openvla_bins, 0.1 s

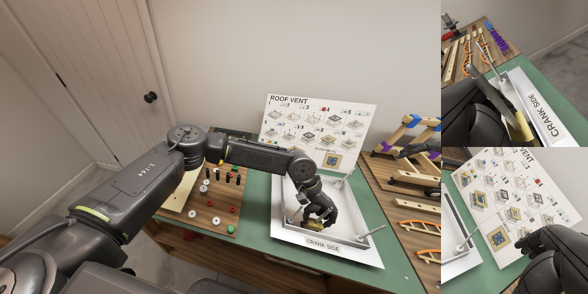R 541 59 397, 0 73 68, -19 -67 72, 81, tips 13 -10 103, 18 89 104, 3 90 105, -11 90 102, -24 88 86. L 281 225 436, -7 89 44, -97 -17 19, 22, tips 13 -16 104, 13 -63 105, 5 -38 53, -9 -36 47, -18 -35 43. Base. Camera 540, 0 -73 -68

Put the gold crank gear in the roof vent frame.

128 128 128 128 128 128 255 128 128 128 128 128 128 128 128 128 128 128 128 128 128 128 128 129 129 128 128 128 21 128 128 128 128 128 128 128 128 128 128 128 128 128 128 128 128 128 128
